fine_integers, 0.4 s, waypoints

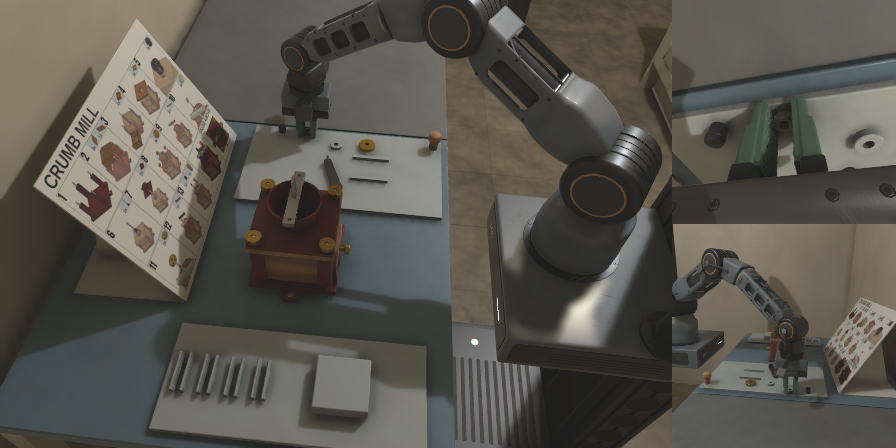R 556 -276 24, 0 0 -100, -100 -1 0, 15. Base. Camera 399 614 782, 7 -64 -77, -99 -12 2
55557,-27626,2363,-22255,22143,-43,1547,0,0,0

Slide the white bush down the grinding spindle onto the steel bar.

55589,-27408,3361,-22254,22143,-46,0,-5,0,-1
